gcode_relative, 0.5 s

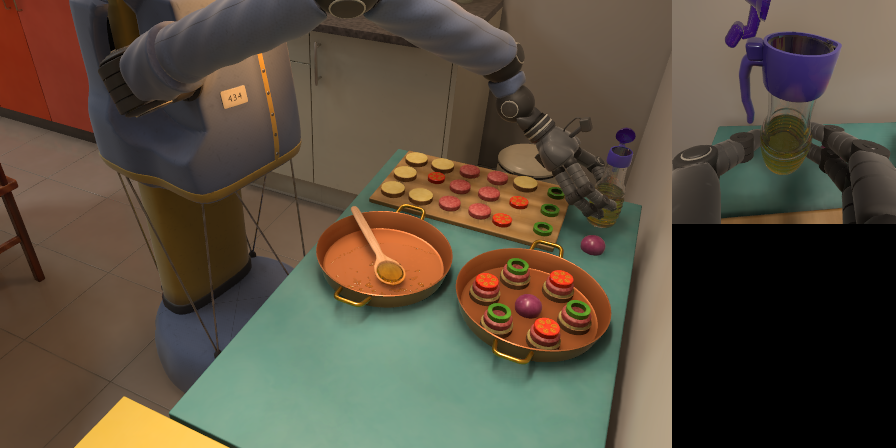R 939 223 73, 81 8 -58, 10 -99 0, 51, tips 0 -37 176, 15 36 178, -15 37 178. Base. Camera 1137 -893 729, -51 63 -59, 78 63 0

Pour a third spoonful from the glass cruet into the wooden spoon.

G91 G1 X0.7 Y0.2 Z-13.0 A0.0 B-0.3 C-0.1 S36.1
